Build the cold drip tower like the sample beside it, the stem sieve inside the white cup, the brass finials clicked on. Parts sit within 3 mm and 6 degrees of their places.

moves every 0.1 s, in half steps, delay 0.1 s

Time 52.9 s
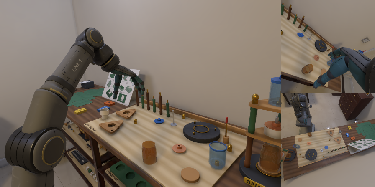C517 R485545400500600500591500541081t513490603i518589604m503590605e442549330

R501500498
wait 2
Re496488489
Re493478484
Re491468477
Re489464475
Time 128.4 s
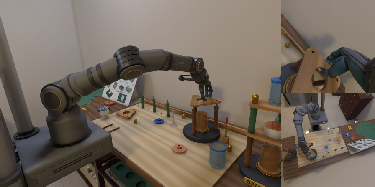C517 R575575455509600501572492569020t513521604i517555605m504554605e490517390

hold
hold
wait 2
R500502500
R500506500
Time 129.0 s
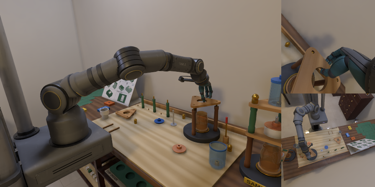C517 R575576455509600501572492569020t513521604i517555605m504554605e490518390

R500510500
R500514500
R498514499
R498516499
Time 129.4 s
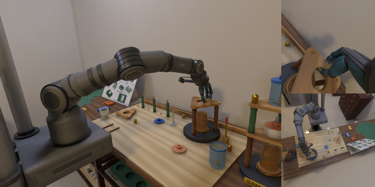C517 R575577455509600501572492569020t513521604i517555605m504554605e490518390

R500514500
R500512500
hold
hold
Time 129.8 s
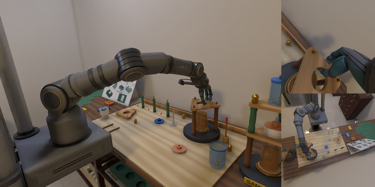C517 R575580455509600501572492569020t513521604i517555605m504554605e490519390

Ri500492498
Rt501506499i500496499m500498499
R500500500t500499500i500501500m500501500
R500498500
R500494500t500499500i500502500m500502500
R498480499t500498500i500502500m500502500
R496466500t500497500i500503500m500503500
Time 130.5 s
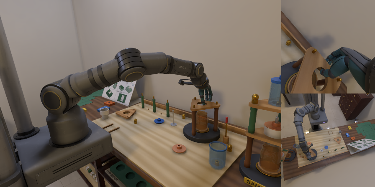C517 R574580454509600501572493569024t513519605i517557605m504556605e490519390

R489460506500498500500t500492500i500509500m500510500
R476462514t500487500i500514500m500514500
R449468532501496503500t500484500i500517500m500518500e484462493
R420474552501494503500t500482500i500518500m500518500e473446497
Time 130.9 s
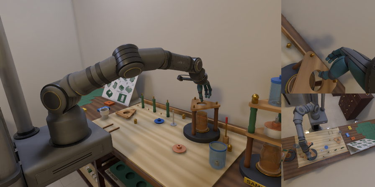C517 R572574456509600501572492569045t513510605i517568605m503568605e489516390

R394482566500494504500t500488500e467436505
R379490575498492504500e460428517
R372500576e457430527
R369508577498492504500
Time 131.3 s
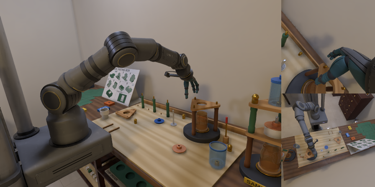C517 R559571464508600502570493571074t513496605i517583605m503582605e484506390

R368516575
R367520572500492504500
R366524569
R365526567498494504500
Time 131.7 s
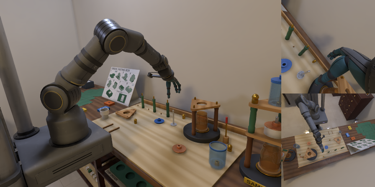C517 R538573476507600501567495574075t512495605i517583605m503583605e477496396

R366528565498494504500
R366530565498494504500e442468566
R367530563501494503500e443474564
R365528562501494503500
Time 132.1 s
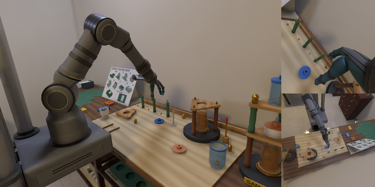C517 R514578487505600501564496577075t513495605i517583605m503583605e467489407

R365528562499494502500
R363526562498494504500
R362526559499494502500
R362528554501494503500
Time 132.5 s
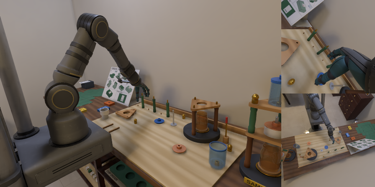C517 R493583497504600501562497579075t513495605i517583605m503583605e459487416

R361528552501494503500
R360530549500494504500
R359530547498494504500
R358530544499494502500
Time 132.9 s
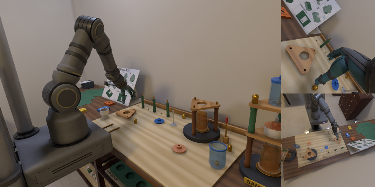C517 R471587505502600501559498581075t513495605i517583605m503583605e454487423

R358532539499494502500e481528553
R361532537499494502500
R372530533501494503500
R387526526501494503500
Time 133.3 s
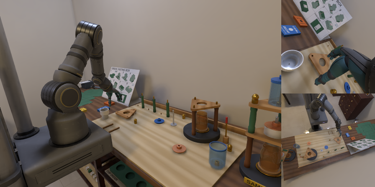C517 R451592511502600500557499582075t513495605i517583605m503583605e450491432

R413520518
R438514512
R464508506
hold
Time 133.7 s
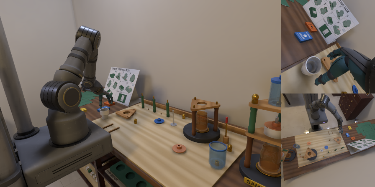C517 R435596514501600500555499584075t513495605i517583605m503583605e447495438

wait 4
R503498499
hold
R504498500
hold
hold
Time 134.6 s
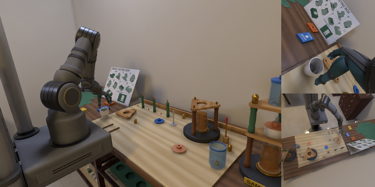C517 R433596515501600500555499584075t513495605i517583605m503583605e446496439

hold
hold
R495512502
R490528507
R487544510
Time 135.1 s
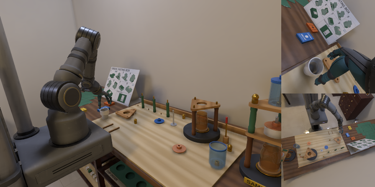C517 R434596515501600500555499584075t513495605i517583605m503583605e446496439

R486552511
R490548509
R494540504
R497524501
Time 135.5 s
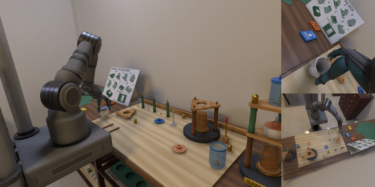C517 R431604517501600500555500584075t513495605i517583605m503583605e446501444

hold
hold
hold
hold
